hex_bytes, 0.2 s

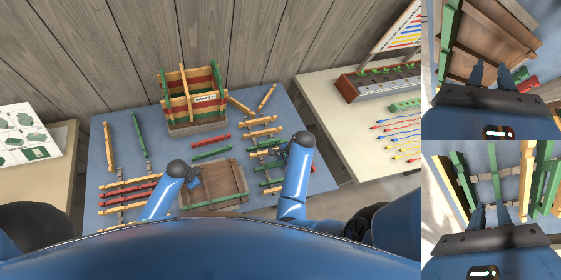R 328 821 315, -1 100 0, -23 0 97, 27. L -62 836 239, 22 97 12, -57 3 82, 33. Base. Head 0 62. Camera 927, 0 88 47, 100 0 0

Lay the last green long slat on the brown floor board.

7FB64F8C1800800800B55885A597E278283061CA6E800800800800800
